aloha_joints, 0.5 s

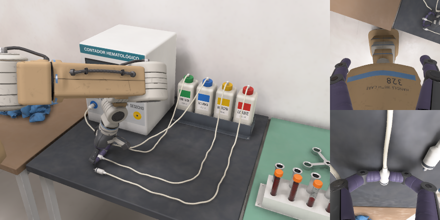R joints 71 61 -102 98 -45 -2 -38, 360 -331 -2, 12 32 -94, -94 34 0, 9, tips 0 -14 128, 0 12 128. L joints 155 -18 -137 57 65 96 21, 283 -32 493, 0 0 -100, 0 -100 0, 126, tips 0 75 146, 0 -74 147. Torso joints 496. Camera -465 -602 695, 86 5 -51, 7 -100 2
[2.709, -0.306, -2.393, 0.991, 1.140, 1.682, 0.359, 1.00, 0.000, 0.075, 0.146, 0.000, -0.074, 0.147, 1.237, 1.070, -1.780, 1.715, -0.791, -0.035, -0.661, 0.07, 0.000, -0.014, 0.128, 0.000, 0.012, 0.128, 0.496]

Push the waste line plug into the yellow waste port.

[2.711, -0.305, -2.395, 0.993, 1.142, 1.680, 0.360, 1.00, 0.000, 0.075, 0.146, 0.000, -0.074, 0.147, 1.318, 1.131, -1.787, 1.808, -0.820, -0.078, -0.444, 0.00, 0.000, -0.007, 0.125, 0.000, -0.001, 0.123, 0.496]
